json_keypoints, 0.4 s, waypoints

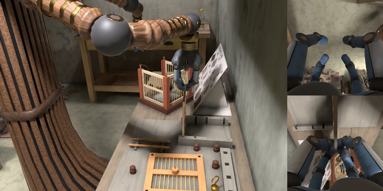R 669 -105 211, -4 8 -100, -60 80 9, 5, tips 0 -12 176, 13 2 177, 4 13 177, -11 -1 176. L 366 939 106, 0 1 -100, 67 -74 -1, 60, tips 0 40 179, 39 0 179, 0 -40 179, -40 0 179. Camera 584 -1123 673, -9 89 -44, 100 7 -7
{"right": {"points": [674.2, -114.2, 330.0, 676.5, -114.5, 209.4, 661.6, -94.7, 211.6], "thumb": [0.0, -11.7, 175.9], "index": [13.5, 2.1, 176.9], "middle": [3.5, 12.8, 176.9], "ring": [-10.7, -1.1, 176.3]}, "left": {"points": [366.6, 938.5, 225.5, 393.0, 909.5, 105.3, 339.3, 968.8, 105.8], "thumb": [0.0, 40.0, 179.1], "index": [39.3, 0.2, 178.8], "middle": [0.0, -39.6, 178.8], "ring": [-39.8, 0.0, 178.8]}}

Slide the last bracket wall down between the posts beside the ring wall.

{"right": {"points": [674.1, -114.7, 327.3, 674.8, -113.0, 206.9, 662.8, -97.1, 208.7], "thumb": [5.0, 16.3, 154.9], "index": [-27.7, -18.8, 139.8], "middle": [-12.2, -27.2, 141.9], "ring": [21.4, 16.0, 150.2]}, "left": {"points": [366.5, 938.8, 225.3, 393.1, 909.6, 105.0, 339.0, 969.3, 105.5], "thumb": [0.0, 39.9, 179.0], "index": [39.1, 0.0, 179.2], "middle": [0.3, -40.4, 179.1], "ring": [-40.3, 0.0, 179.0]}}
